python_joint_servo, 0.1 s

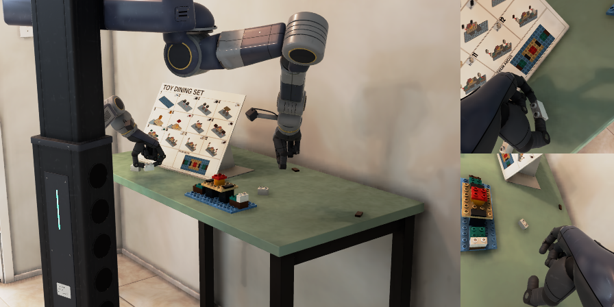R joints 84 96 -128 113 90 -16 -13, 382 -290 888, 0 0 -100, 82 57 0, 25, tips 16 19 107, 17 74 108, 6 43 74, -10 40 66, -21 39 59. L joints 19 7 3 94 29 -78 -54, 455 250 792, 0 0 -100, -85 53 0, 16, tips 17 -25 107, 18 -67 108, 7 -44 64, -10 -41 58, -21 -41 52. Torso joints 608. Base. Camera -1294 -1235 1413, 81 54 -24, 55 -83 -1
right.servo_j([1.458, 1.683, -2.232, 1.972, 1.571, -0.278, -0.225])
right.gripper.move(0.025)
right.move_thumb(0.016, 0.019, 0.107)
right.move_index(0.017, 0.074, 0.108)
right.move_middle(0.006, 0.043, 0.074)
right.move_ring(-0.010, 0.040, 0.066)
right.move_little(-0.021, 0.039, 0.059)
left.servo_j([0.327, 0.114, 0.054, 1.633, 0.510, -1.356, -0.945])
left.gripper.move(0.016)
left.move_thumb(0.017, -0.025, 0.107)
left.move_index(0.018, -0.067, 0.108)
left.move_middle(0.007, -0.044, 0.064)
left.move_ring(-0.010, -0.041, 0.058)
left.move_little(-0.021, -0.041, 0.052)
torso.move(0.608)
base.move(0.000, 0.000, 0.000)

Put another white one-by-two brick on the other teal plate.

right.servo_j([1.458, 1.683, -2.232, 1.972, 1.570, -0.278, -0.224])
right.move_thumb(0.017, 0.019, 0.107)
right.move_middle(0.006, 0.043, 0.073)
left.servo_j([0.235, 0.027, -0.012, 1.758, 0.430, -1.297, -0.741])
left.gripper.move(0.001)
left.move_thumb(0.018, -0.034, 0.103)
left.move_index(0.019, -0.057, 0.103)
left.move_middle(0.007, -0.045, 0.063)
left.move_ring(-0.011, -0.042, 0.056)
left.move_little(-0.021, -0.041, 0.051)
